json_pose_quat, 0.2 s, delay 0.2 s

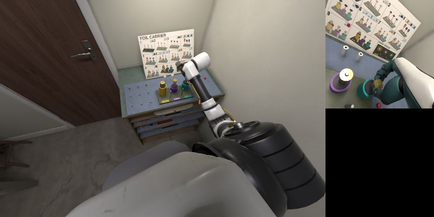R 500 -419 138, 1 0 -100, 91 -42 1, 17, tips 16 30 124, 24 61 125, 7 64 126, -10 43 56, -22 42 51. Base. Camera 59 -32 672, 47 -22 -86, -42 -91 0
{"arm": {"position": [0.500, -0.419, 0.138], "rotation": [0.000, 0.842, 0.540, 0.005], "gripper": 0.017, "thumb": [0.016, 0.030, 0.124], "index": [0.024, 0.061, 0.125], "middle": [0.007, 0.064, 0.126], "ring": [-0.010, 0.043, 0.056], "little": [-0.022, 0.042, 0.051]}, "base": [0.000, 0.000, 0.000]}

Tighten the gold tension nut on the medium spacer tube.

{"arm": {"position": [0.498, -0.422, 0.138], "rotation": [-0.001, 0.876, 0.483, -0.001], "gripper": 0.002, "thumb": [0.021, 0.058, 0.112], "index": [0.021, 0.045, 0.119], "middle": [0.006, 0.047, 0.118], "little": [-0.021, 0.042, 0.051]}, "base": [0.000, 0.000, -0.001]}
